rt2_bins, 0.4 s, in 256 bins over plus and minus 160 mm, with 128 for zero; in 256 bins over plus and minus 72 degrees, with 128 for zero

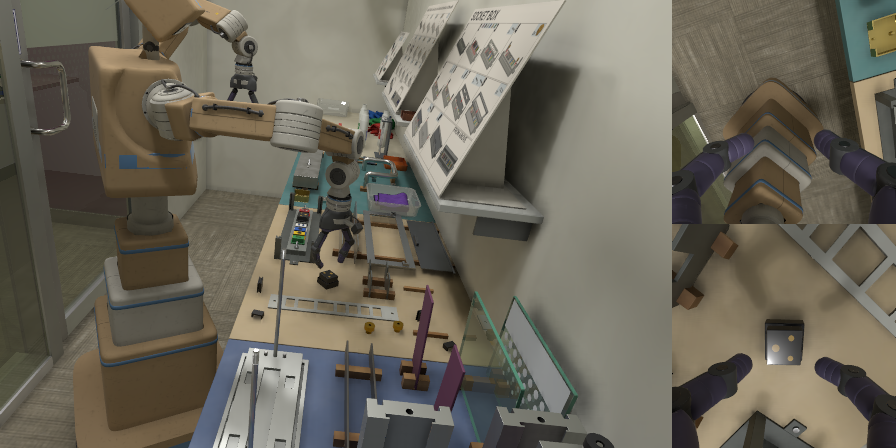R 372 -425 71, 0 1 -100, -99 -15 0, 47, tips 0 -32 146, 0 31 146. L 346 235 283, 0 0 -100, 71 -70 0, 45, tips 0 31 146, 0 -31 146. Base. Camera -169 -1300 627, 48 78 -40, 87 -48 12

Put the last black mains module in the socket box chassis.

0 128 126 124 127 128 129 159 128 128 128 128 128 128 128 128 128 128 128 128 164 128 128 128 128 128 128 128 128 128
